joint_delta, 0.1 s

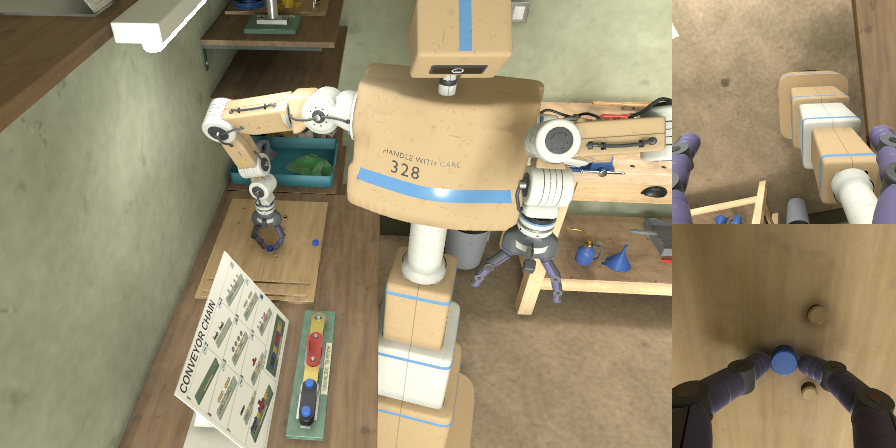R joints 8 81 -121 100 24 -18 -15, -59 -509 32, 0 0 -100, -21 98 0, 20, tips 0 -19 146, 0 18 147. L joints 126 26 -104 107 -83 32 -101, 357 200 444, 0 0 -100, 0 -100 0, 126, tips 0 75 146, 0 -74 147. Torso joints 713. Base. Camera 1121 74 1160, -75 -23 -63, -28 96 0

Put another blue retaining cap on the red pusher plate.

R499494501492497500505483t500504499i500494498 B500500500
